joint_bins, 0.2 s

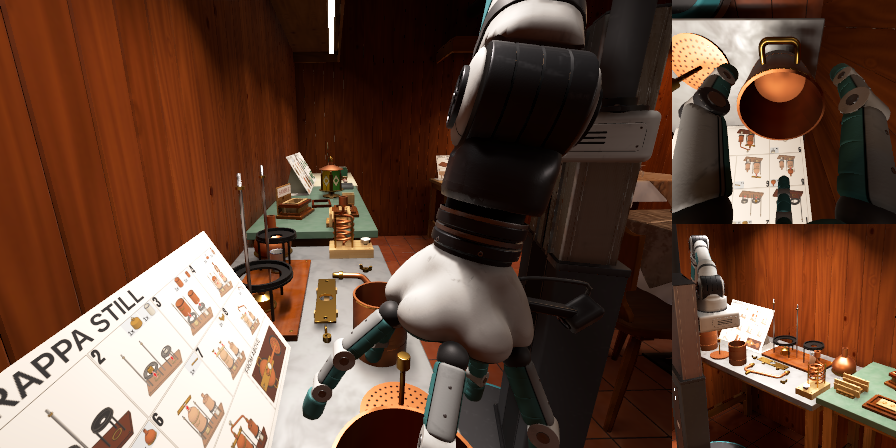R joints -82 56 84 -18 32 40, 194 631 199, 18 12 -98, 55 81 20, 158, tips 0 -89 147, 85 -27 147, 52 71 147, -52 71 147, -85 -27 147. Torso joints 842. Base. Camera 189 844 425, 33 -91 -26, -94 -34 -2

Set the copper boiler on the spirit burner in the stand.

128 131 126 128 129 127 255 128 128 128 128 128 128 128 128 128 128 128 128 128 128 128 128 128 128 128
